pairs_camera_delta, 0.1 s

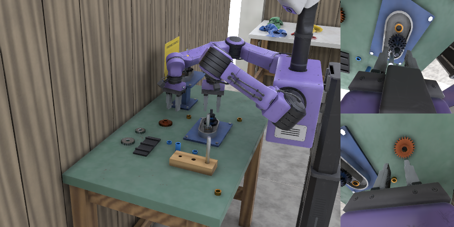R 15 -30 1793, -4 91 40, -85 -24 47, 36. L 181 -23 1706, -2 91 42, 99 8 -12, 43. Base. Camera 807, 2 -91 -42

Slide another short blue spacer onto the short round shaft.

R: position x=+19 y=+8 z=+9 rotation rx=-1.1 ry=-1.0 rz=-0.2 | L: position x=-9 y=-30 z=-29 rotation rx=+0.0 ry=-0.9 rz=-0.4 grip=+18
